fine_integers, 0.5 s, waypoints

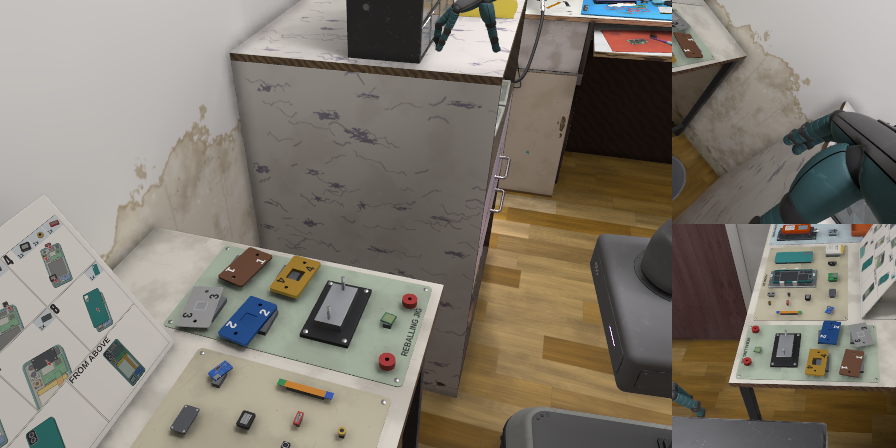R 429 -254 306, 0 0 -100, 100 0 0, 81, tips 13 -10 103, 18 89 104, 3 90 105. Base. Camera 436 754 660, 19 -78 -60, -98 -21 -4
42860,-25354,30582,22203,22191,53,8060,1258,-1034,10330,1784,8896,10429,337,8960,10529,0,0,0

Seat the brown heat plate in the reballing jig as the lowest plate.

43354,-25234,30442,22212,22210,3,8060,1258,-1031,10331,1785,8896,10429,337,8960,10529,10955,2183,1
